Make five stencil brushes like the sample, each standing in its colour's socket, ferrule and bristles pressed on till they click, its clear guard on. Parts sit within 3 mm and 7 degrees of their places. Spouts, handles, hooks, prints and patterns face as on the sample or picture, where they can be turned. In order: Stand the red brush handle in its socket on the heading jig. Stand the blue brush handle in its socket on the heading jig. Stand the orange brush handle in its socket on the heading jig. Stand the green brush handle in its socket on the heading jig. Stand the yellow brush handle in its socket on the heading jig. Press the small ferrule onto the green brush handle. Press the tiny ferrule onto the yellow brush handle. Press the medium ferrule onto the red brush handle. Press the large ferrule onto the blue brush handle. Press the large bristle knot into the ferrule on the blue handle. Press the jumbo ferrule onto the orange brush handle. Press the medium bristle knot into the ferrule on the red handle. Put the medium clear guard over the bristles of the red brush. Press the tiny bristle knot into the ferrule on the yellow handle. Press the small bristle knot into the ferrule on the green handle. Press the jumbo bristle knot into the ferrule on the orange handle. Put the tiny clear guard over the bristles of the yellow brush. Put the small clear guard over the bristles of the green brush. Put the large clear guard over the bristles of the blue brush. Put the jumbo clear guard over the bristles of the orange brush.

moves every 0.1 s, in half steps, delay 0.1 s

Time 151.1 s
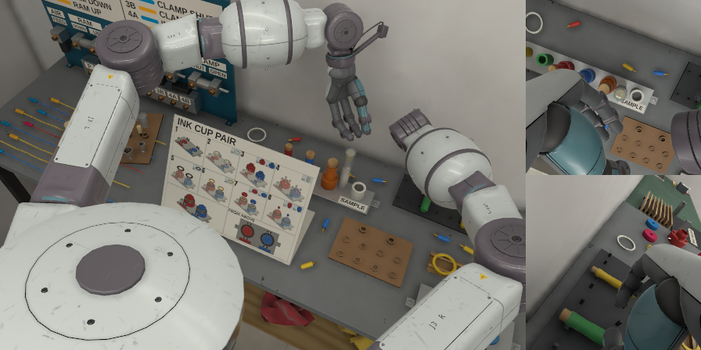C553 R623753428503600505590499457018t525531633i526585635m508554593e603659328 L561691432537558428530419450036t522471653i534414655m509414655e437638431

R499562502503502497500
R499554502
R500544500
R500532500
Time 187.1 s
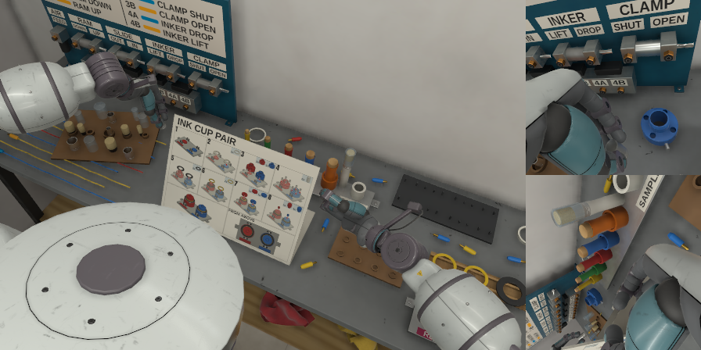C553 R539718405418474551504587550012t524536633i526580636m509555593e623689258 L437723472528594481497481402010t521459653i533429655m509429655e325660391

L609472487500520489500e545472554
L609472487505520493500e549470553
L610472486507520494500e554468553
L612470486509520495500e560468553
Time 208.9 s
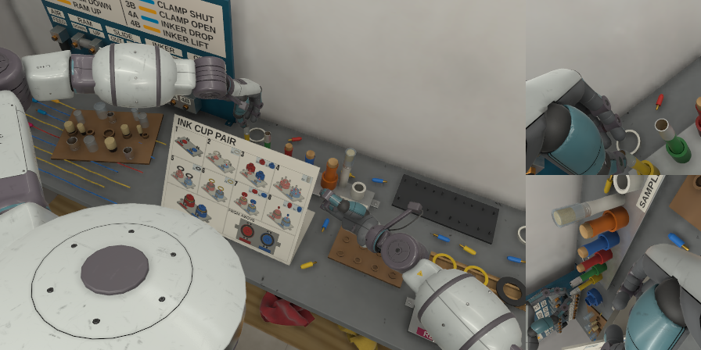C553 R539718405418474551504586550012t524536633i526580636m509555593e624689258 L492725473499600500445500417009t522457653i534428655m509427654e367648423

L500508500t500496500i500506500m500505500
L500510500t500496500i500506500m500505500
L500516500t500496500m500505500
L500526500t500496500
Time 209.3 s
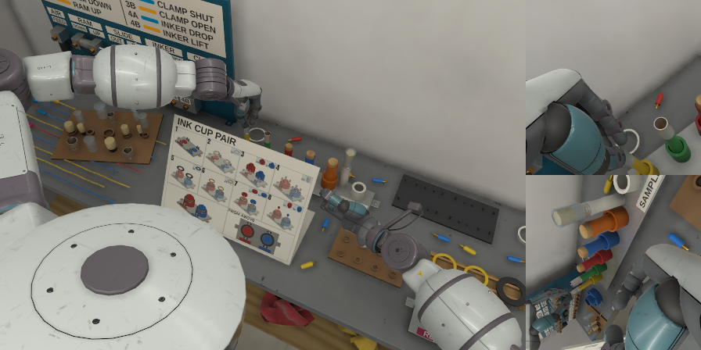C553 R539718405418474551504586550012t524536633i526580636m509555593e624689258 L492727473500600500445500417000t521451653i534435655m509434655e368649423

L498532499t500501500m500501500
L497534501t501494498i499505498m500504498
L498532504t502484494i497510496m499510495
L498518506t504473488i496515493m498515491
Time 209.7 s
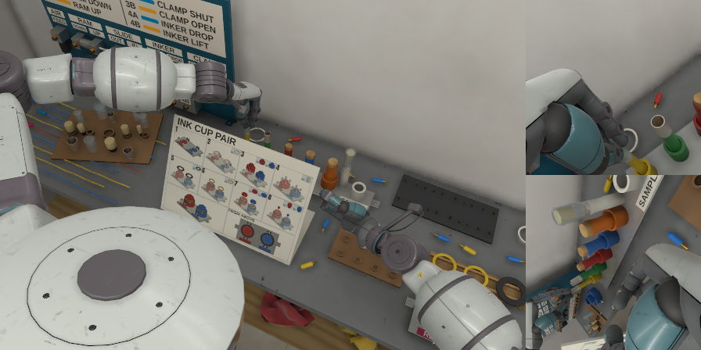C553 R538718404418474551504586550012t524536633i526580636m509555593e624689258 L492727473500600501445500417000t521447651i534437655m509434655e368649423

L498502504t504472487i496515493m498516491
L498486504i495517493e499488497
L501474503
L500474500t503476489i496515493m496512493
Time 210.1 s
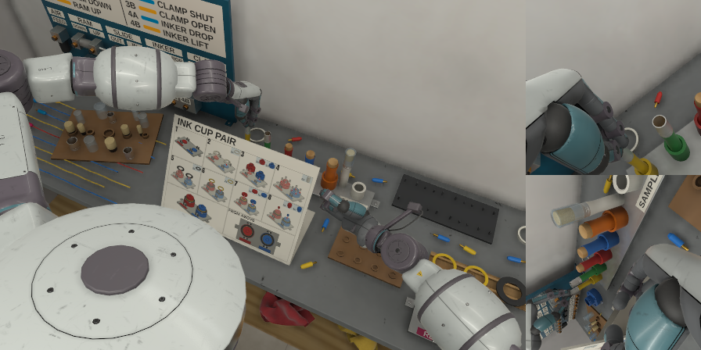C553 R539718405418474551504586550012t524536633i526580636m509555593e623688258 L492724474500600500445500417000t522446651i532437655m512436654e367648423

Lt503475489i498515493m496513493
L500498500t504473487i497515492m496514492
Li495513493
hold
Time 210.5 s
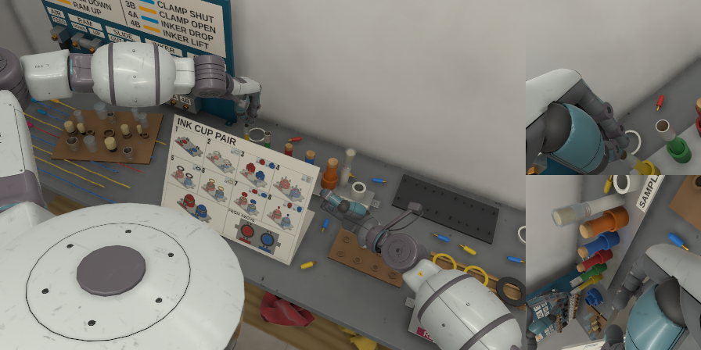C553 R539718405418474551504586550012t524536633i526580636m509555593e623689258 L492723473499600500445500417000t521443651i535438654m507438653e367647423

hold
L500484500t504478489m502509495
L496466500t502488493i497508496m502503497
L485446505t499509500i501493501m501489502
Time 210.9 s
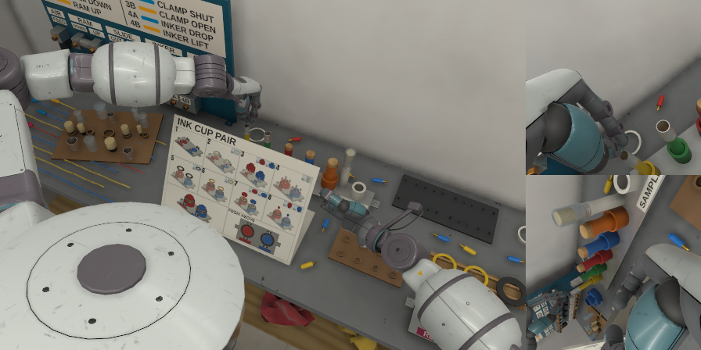C553 R539718405418474551504586550012t524536633i526580636m509555593e623689258 L492721474499600500445500417000t523441650i535435655m508442651e366647422

L471438507t497526503i501482502m500483503
L449442513500498500500t497528503i502484501m500477504e457488478
L429454520500496500500t498520503i499488500m500483503e447494467
L409468525498494499500t500507501m500491501e436506462
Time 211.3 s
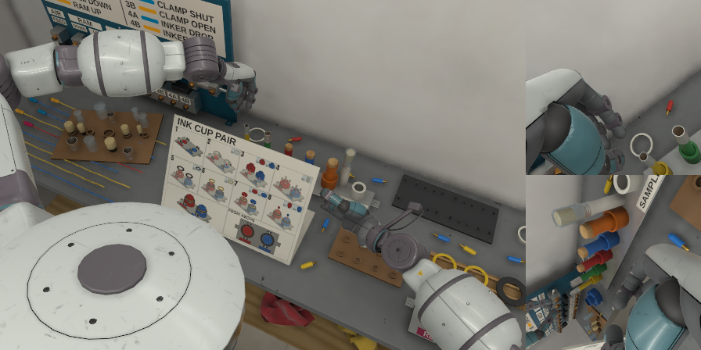C553 R539718405418474551504586550012t524536633i526580636m509555593e623689258 L482709476500600501446500416028t520467652i536418656m508419655e358645418

L399478529498494499500m501497500e432514456
L394486531500494500500
L394492531499494502500i499501500
L394498531499494502500i499501499
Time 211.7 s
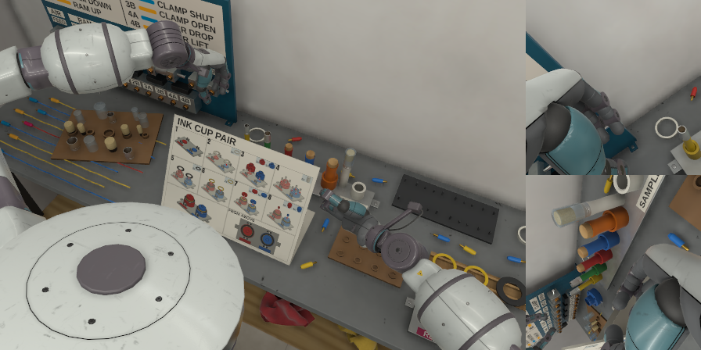C553 R539718405418474551504586550012t524536633i526580636m509555593e623689258 L460705482500600500449500414032t520468653i534416655m509416655e344649408

L394506531499494502500t501499501m500501500
L392514530500494500500
L392518530500494500500t501499500
L392518530500494500500
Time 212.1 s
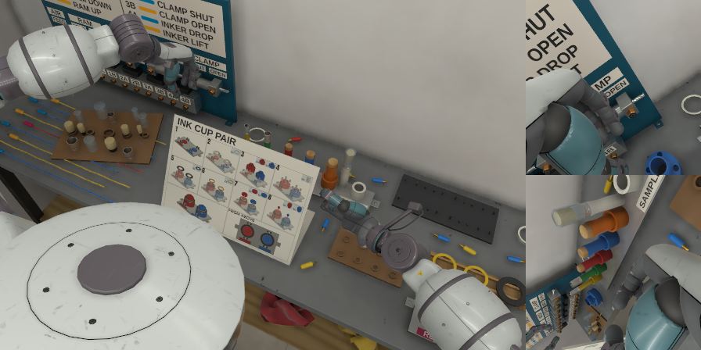C553 R539718405418474551504586550012t524536633i526580636m509555593e623689258 L438707489500600500453500412030t521467653i534417655m509417655e332655398

L394516531500494500500
L394520531499494502500
L395522532501494503500
L396524530502494501500
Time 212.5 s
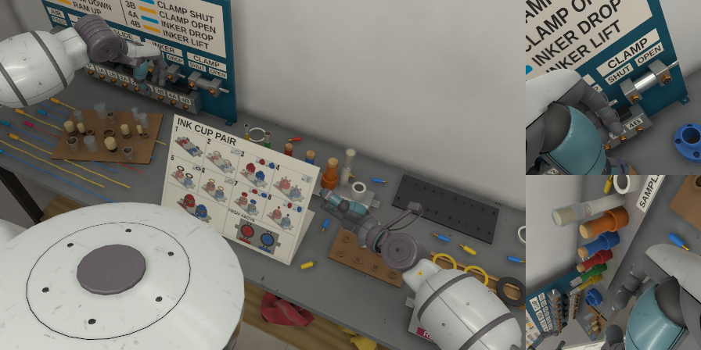C553 R539718405418474551504586550012t524536633i526580636m509555593e623689258 L419711494500600499456499410030t521467653i534417655m509417655e325659390

L397530528500494500500
L397538528500494500500
L401544530500494500500
L405548530502494501500e485516479
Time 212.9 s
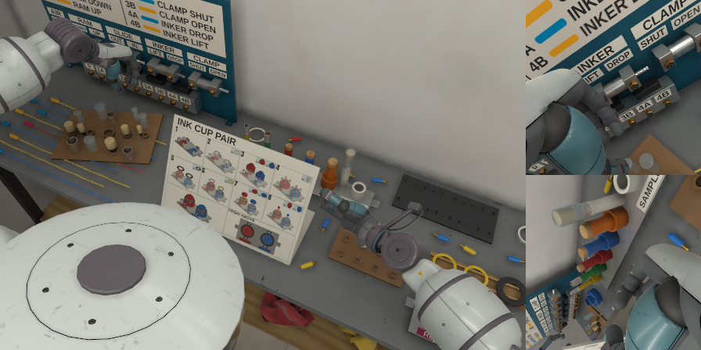C553 R539718405418474551504586550012t524536633i526580636m509555593e623689258 L395719501500600499460500408030t521467653i534417655m509417655e320662383

Re500502500 L409554527502494501500e488516482
L419564522e495514487
L433568520500496500500
L451584512
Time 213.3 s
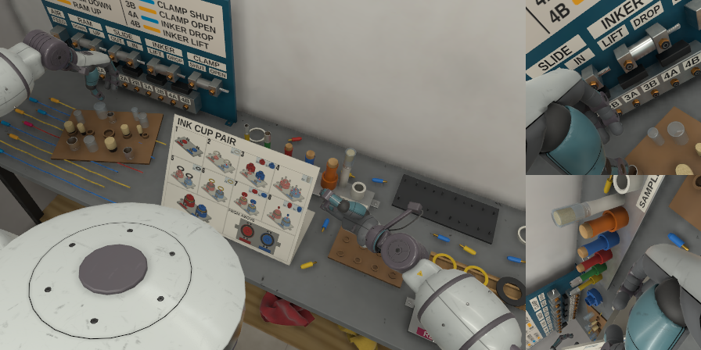C553 R539718405418474551504586550012t524536633i526580636m509555593e623689258 L378731506500600499463500407030t521467653i534417655m509417655e318664381

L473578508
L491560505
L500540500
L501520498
